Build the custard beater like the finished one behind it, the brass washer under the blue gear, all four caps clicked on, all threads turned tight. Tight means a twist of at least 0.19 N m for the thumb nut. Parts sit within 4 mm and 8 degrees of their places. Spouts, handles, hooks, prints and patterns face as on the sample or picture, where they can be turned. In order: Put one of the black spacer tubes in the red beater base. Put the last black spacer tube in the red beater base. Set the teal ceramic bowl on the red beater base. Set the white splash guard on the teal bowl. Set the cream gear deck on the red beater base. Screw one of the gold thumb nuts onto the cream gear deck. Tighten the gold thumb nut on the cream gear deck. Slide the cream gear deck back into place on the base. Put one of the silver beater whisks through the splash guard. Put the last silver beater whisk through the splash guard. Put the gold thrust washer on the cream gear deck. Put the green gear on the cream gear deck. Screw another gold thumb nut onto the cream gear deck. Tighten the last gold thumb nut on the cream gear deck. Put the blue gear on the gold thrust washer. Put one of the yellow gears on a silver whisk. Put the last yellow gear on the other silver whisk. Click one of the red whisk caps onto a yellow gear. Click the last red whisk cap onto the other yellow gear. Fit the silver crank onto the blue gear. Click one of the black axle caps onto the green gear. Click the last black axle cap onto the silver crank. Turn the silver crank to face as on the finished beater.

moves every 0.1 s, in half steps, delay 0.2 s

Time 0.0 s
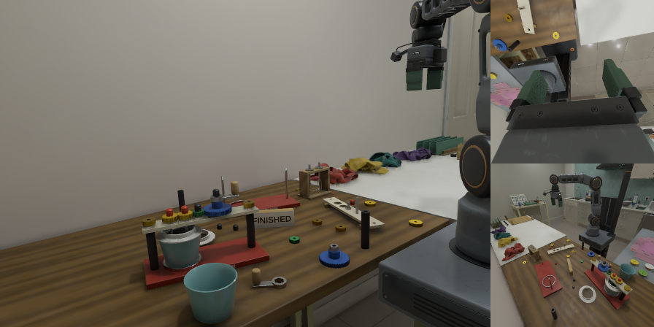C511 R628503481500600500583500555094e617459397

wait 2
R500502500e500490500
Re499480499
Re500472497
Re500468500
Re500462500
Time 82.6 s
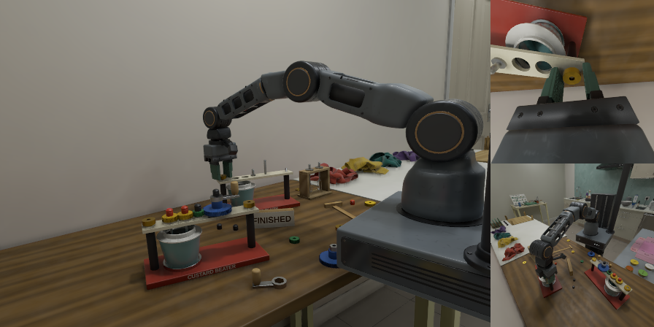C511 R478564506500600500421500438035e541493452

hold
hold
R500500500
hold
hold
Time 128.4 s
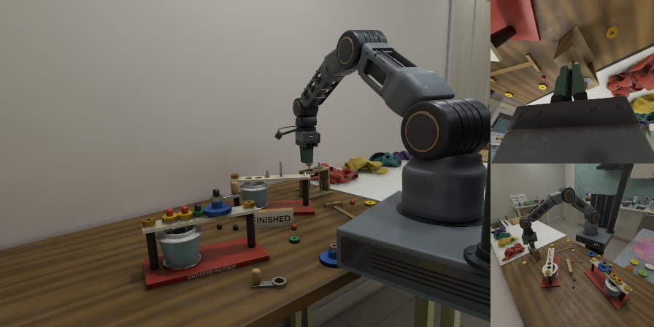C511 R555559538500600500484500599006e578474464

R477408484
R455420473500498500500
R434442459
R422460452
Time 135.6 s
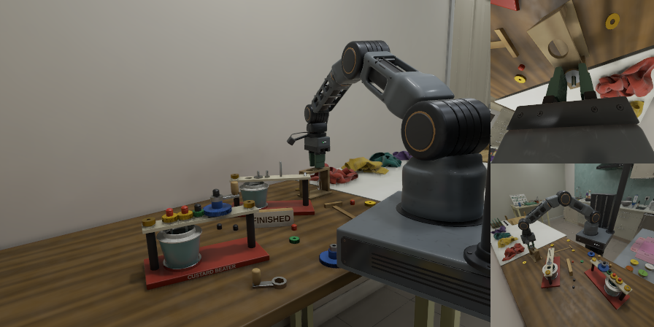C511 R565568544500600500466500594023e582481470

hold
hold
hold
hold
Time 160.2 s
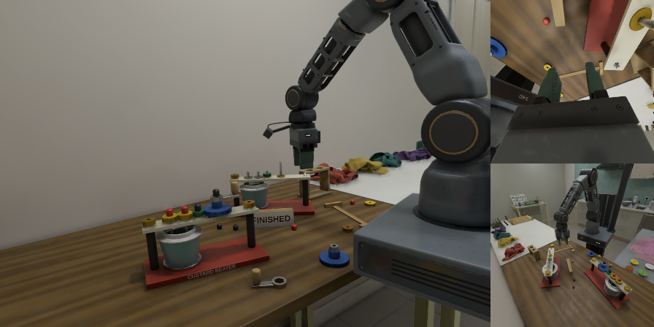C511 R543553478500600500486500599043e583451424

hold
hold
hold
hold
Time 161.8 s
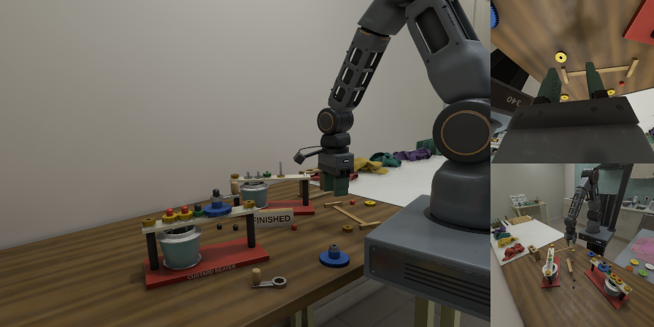C511 R561571460500600500470500595043e587450421

R512556487500492500500
R504540496500494500500
R500520500
hold
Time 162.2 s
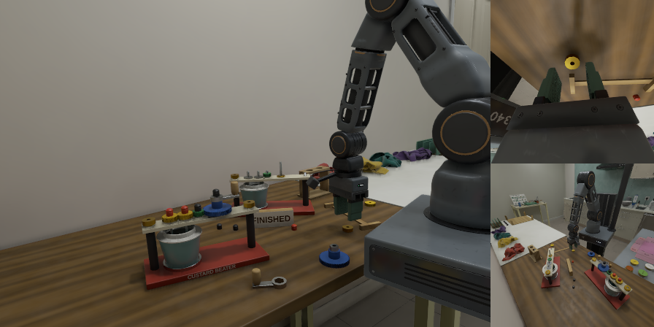C511 R566585455500600499462501592043e583455430

hold
hold
R501514501
R501528501
R499530501
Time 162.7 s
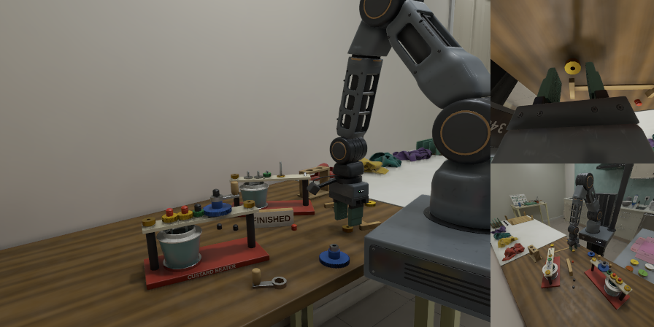C511 R566587454500600500460500592043e581457432

R499524501
R500514500
hold
hold
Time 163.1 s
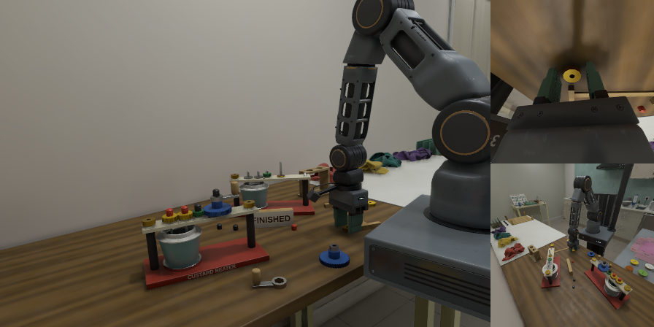C511 R566593455500600499460500592043e579461436

R501498499501500499474
hold
R500500500
hold
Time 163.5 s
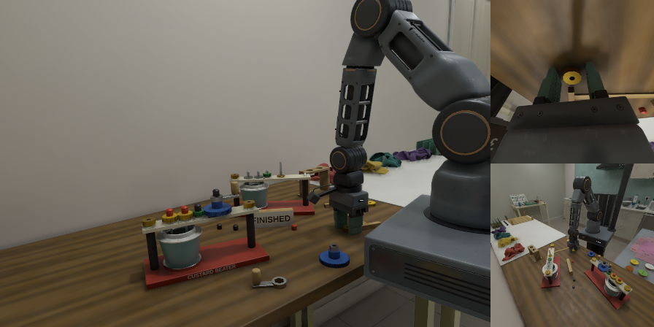C511 R567593455500600500461500592043e578461437

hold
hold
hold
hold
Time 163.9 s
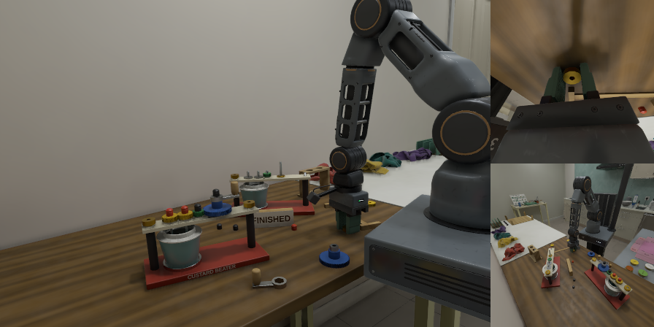C511 R567593455500600500460500592028e578461437

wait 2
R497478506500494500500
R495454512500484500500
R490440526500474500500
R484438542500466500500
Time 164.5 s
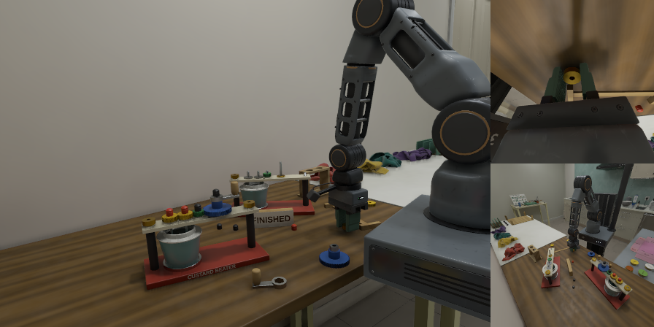C511 R566591456500600500458500591027e579460436

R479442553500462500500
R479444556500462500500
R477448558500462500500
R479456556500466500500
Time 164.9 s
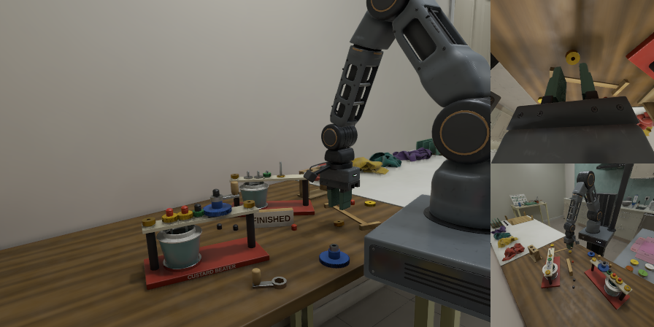C511 R562578464500600500437500577021e584454429

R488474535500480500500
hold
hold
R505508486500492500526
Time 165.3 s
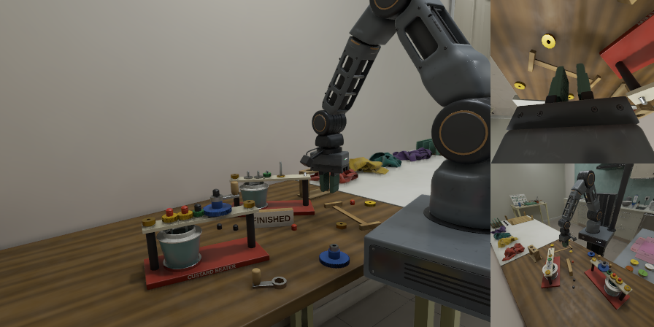C511 R559571473500600500423500564017e586454428

R510518474500482500500
R514534461500474500500
R515546457500470500500
R515554460500468500500
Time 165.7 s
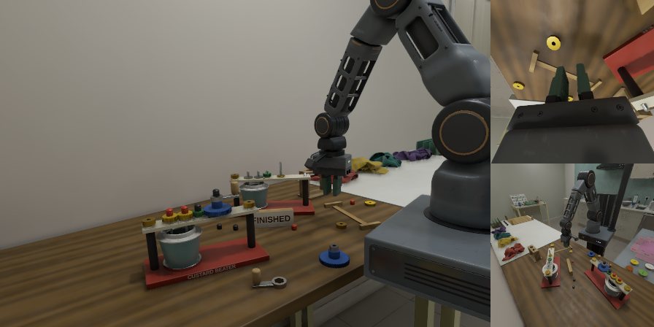C511 R560573470500600500418500557017e586453428

R514554464500470500500
R509546475500480500500
R504536487500488500500
R501520496
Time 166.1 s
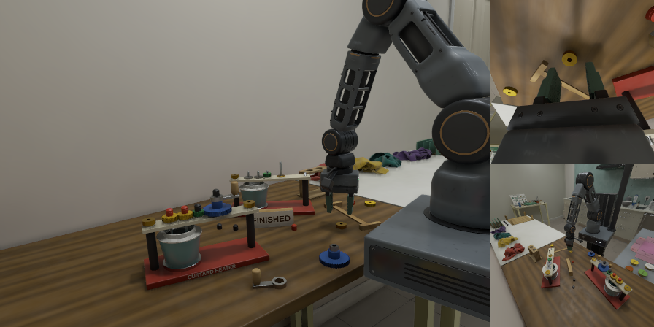C511 R564584461500600500407500538043e583456431

hold
hold
hold
R500514500
R500526500
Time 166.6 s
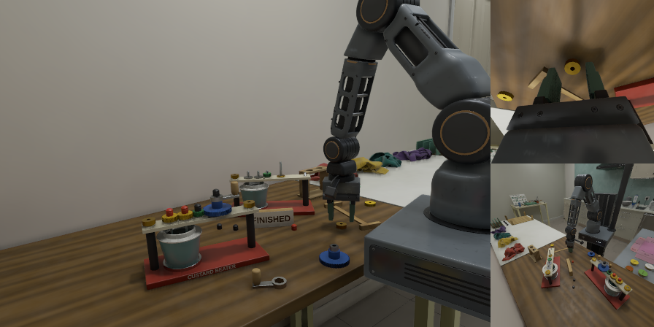C511 R564588461500600500406500535043e581459434

R499530501
R500524500
R501514499
hold
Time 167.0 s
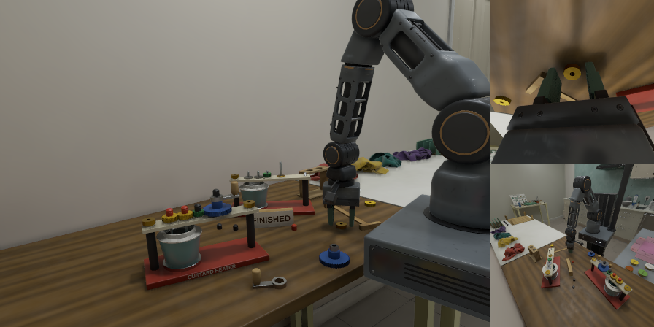C511 R564592461500600500406500535043e579461437

hold
R500500500500500500474
hold
hold
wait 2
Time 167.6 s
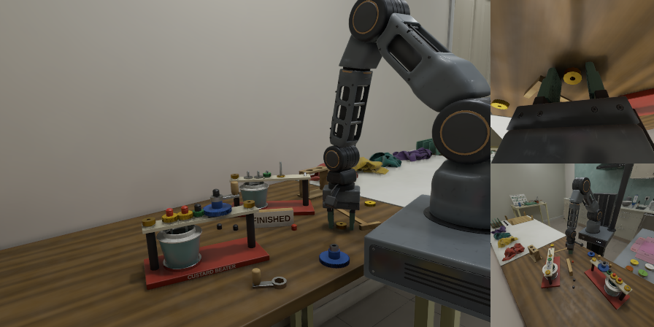C511 R564594461500600500406500535043e578463439

hold
hold
hold
hold
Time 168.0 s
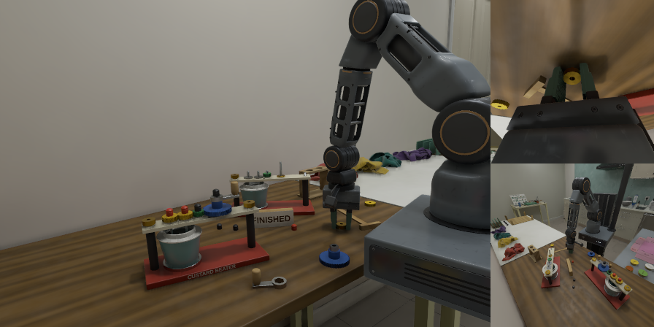C511 R564594461500600500406500535027e578463439

hold
R499476504500496500500
R496450510500492500500
R490428526500484500500
R484418545499476499500
R476416562499472499500
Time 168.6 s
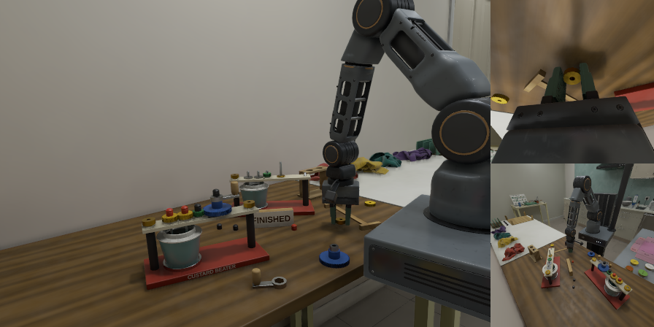C511 R563589462500600500405500532026e580459435

R474422571500472500500
R470430578500474500500
R467434584500474500500
R466442585500474500500
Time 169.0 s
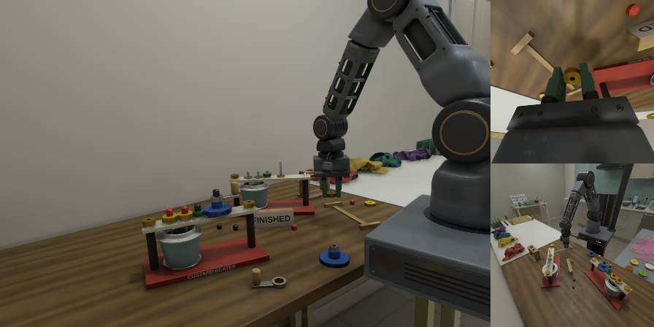C511 R559572473500600500401501514026e585454429

R466450588500474500500
R468464587500474500500
R470480581501476501500
R479504553501484501500
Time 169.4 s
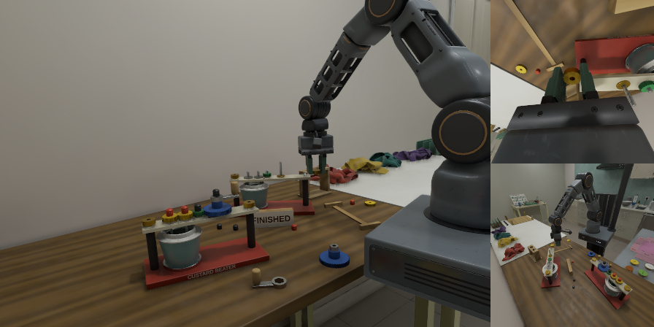C511 R552559491501600499400501495026e584457433

R490520526501492501500
R496518507
R499508501
R500502500500500500500
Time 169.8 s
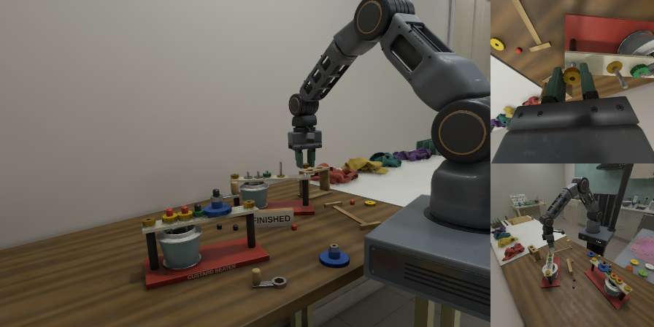C511 R547559503500600500402500482026e581463440

hold
hold
R501504499
R499508499
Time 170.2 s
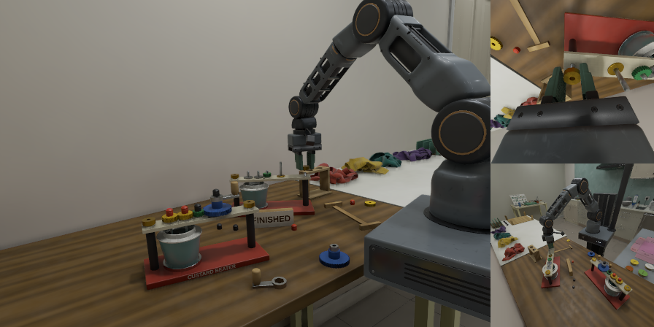C511 R547560503500600500402500482026e581463441

R499512499
R500512500
R501512499
R500508500
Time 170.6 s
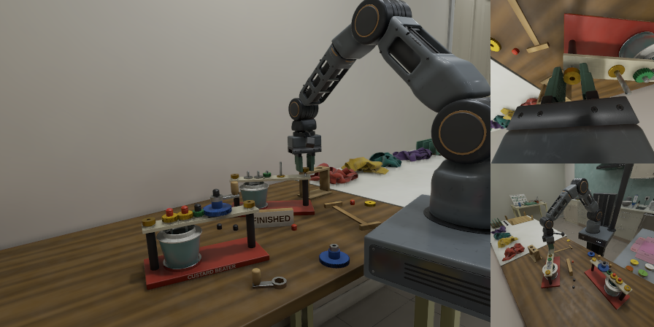C511 R547562503500600500402500482026e580464441

R500504500
hold
hold
R500500500
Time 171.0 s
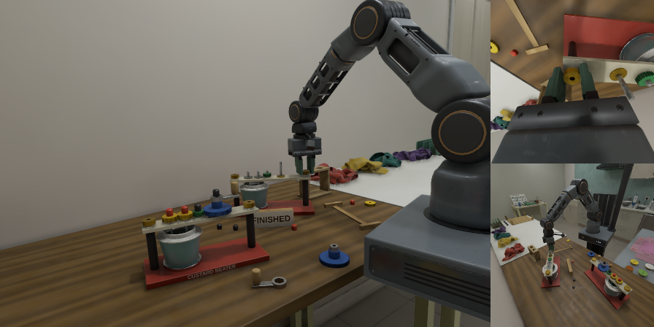C511 R547564503500600500402500482026e580465442

R500502500500508500500
R500502500500546500500
R500502500500586500500
R500502500500608500500
R500502500500612500500
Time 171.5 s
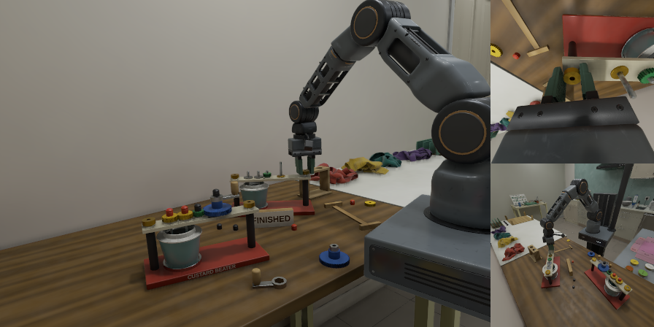C511 R547564503500600500400500495026e580465442

R500502500500614500500
R500502500500614500500
R500502500500614500500
R500502500500614500500
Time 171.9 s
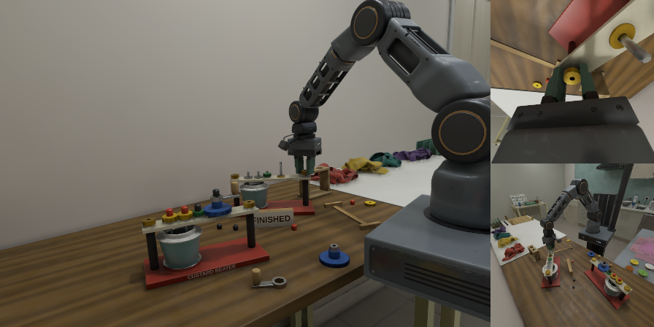C511 R547564503500600500427500568026e580465442

R500502500500614500500
R500502500500614500500
R500502500500614500500
R500502500500614500500
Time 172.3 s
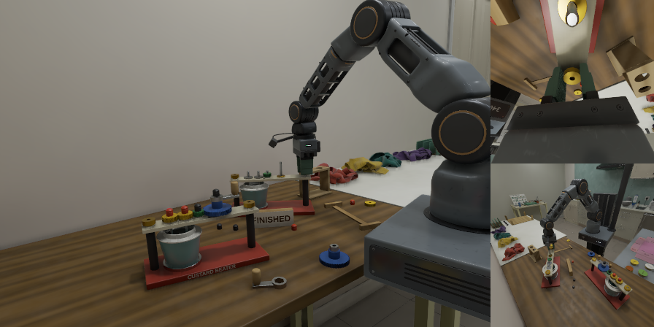C511 R547564503500600500500500600026e580465442

R501502499500614500500
R501502499500614500500
R501502499500614500500
R500502500500614500500
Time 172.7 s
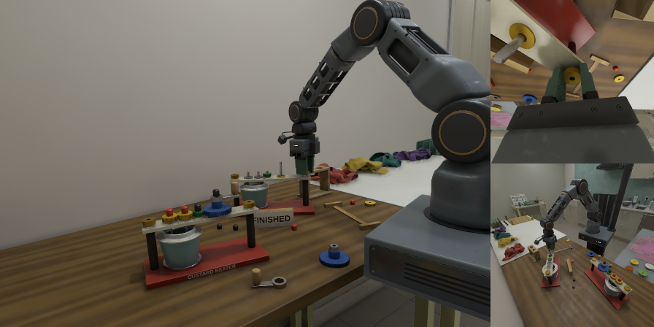C511 R547564503500600500574500568026e580465442

R500502500500614500500
R500502500500614500500
R500502500500614500500
R500502500500614500500
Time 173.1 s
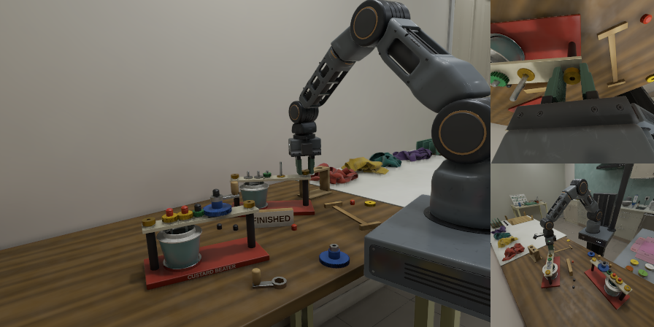C511 R547564503500600500600500491026e580465442

R500502500500614500500
R500502500500614500500
R500502500500614500500
R500502500500614500500
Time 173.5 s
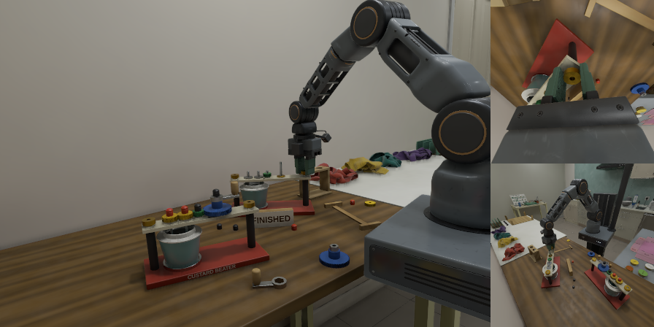C511 R547564503500600500561500421026e580465442

R500502500500612500500
R500502500500614500500
R500502500500614500500
R500502500500606500500
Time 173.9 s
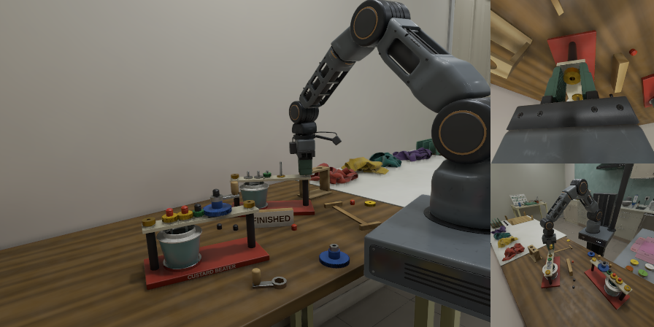C511 R547564503500600500483500401026e580465442

R500502500500568500500
hold
hold
hold
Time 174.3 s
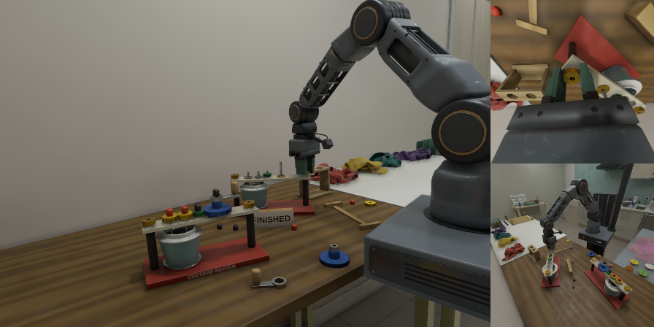C511 R547564503500600500424500435026e580465442

R500502500500500500510
R500502500500500500508
hold
hold
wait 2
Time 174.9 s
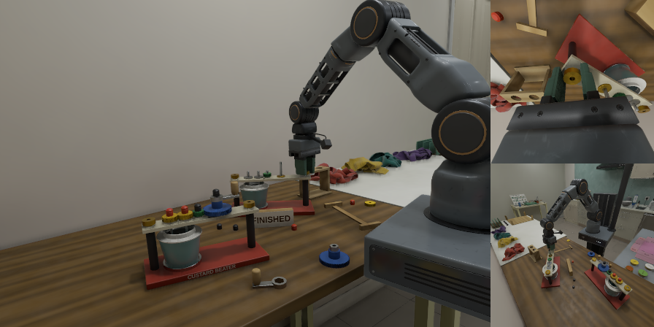C511 R547564503500600500422500437033e580465442

R500500500500476500500
R500500500500434500500
R500500500500402500500
R500500500500392500500
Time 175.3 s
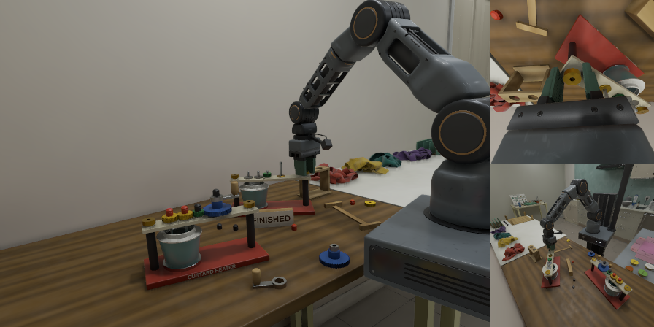C511 R547564503500600500426500432034e580465442

R500500500500392500500
R500500500500392500500
R500500500500392500500
R500500500500392500500
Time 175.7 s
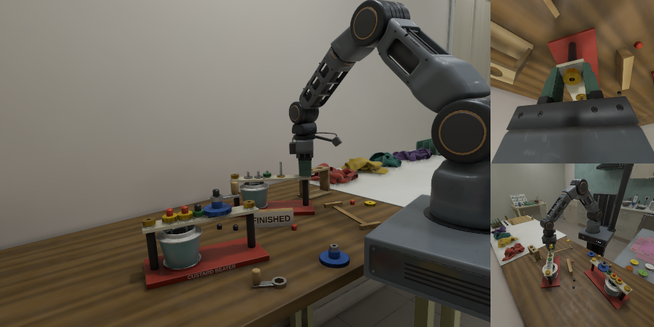C511 R547564503500600500491500400034e580465442

R500500500500392500500
R500500500500392500500
R500500500500392500500
R500500500500392500500
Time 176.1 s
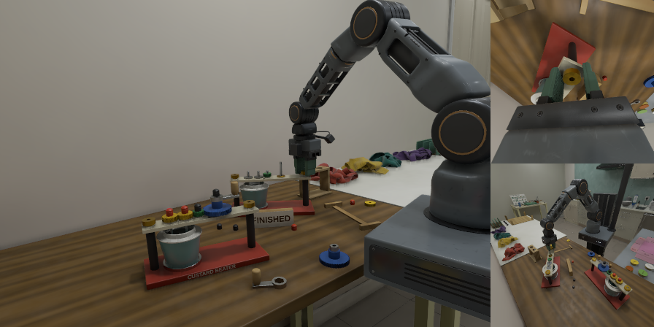C511 R547564503500600500564500423034e580465442

R500500500500392500500
R500500500500390500500
R500500500500392500500
R500500500500392500500
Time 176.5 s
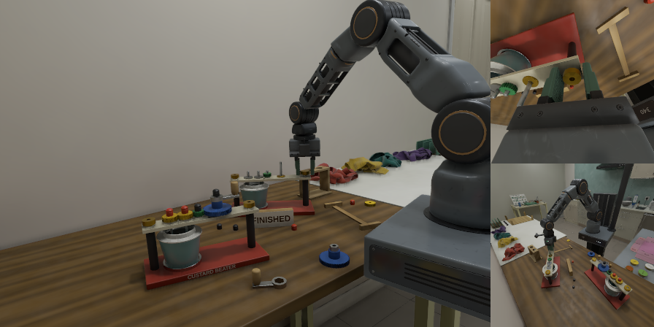C511 R547564503500600500600500491034e580465442

R500500500500392500500
R500500500500392500500
R500500500500390500500
R500500500500390500500
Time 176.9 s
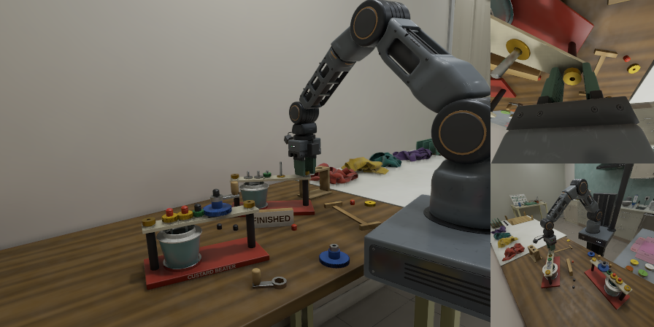C511 R547564503500600500577500564034e580465442

R500500500501392499500
R500500500501392499500
R500500500500392500500
R501498501500392500500
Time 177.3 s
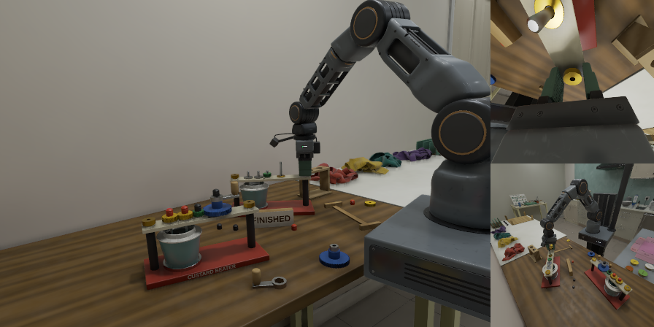C511 R547564503500600500508500600034e580465442

R501500501500392500500
R500500500500392500500
R499500499500392500500
R500500500500392500500
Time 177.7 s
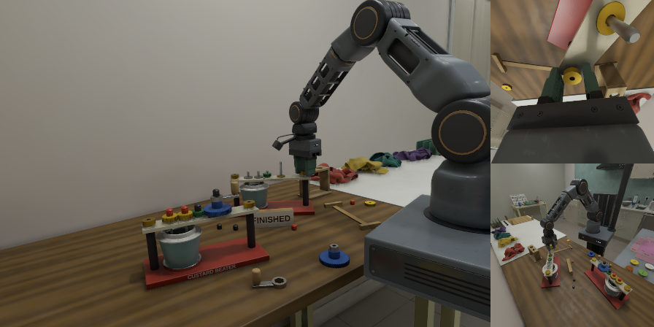C511 R547564503500600500435500576034e580465442

R500500500500392500500
R500500500500392500500
R500500500500414500500
R500500500500456500500
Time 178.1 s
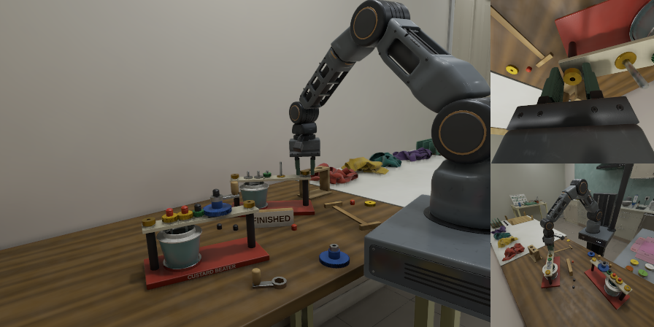C511 R547564503500600500400500509034e580465442

hold
hold
R500500500500502500483
hold
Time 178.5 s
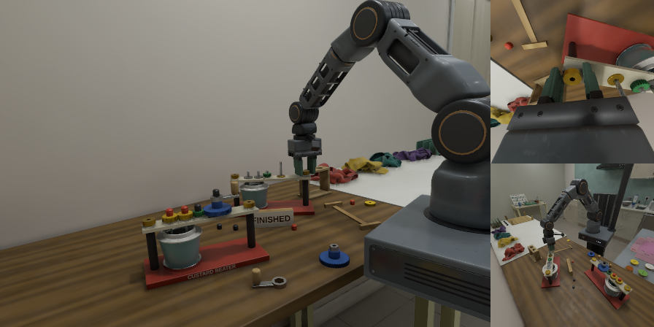C511 R547564503500600500405500469034e580465442

hold
hold
hold
hold
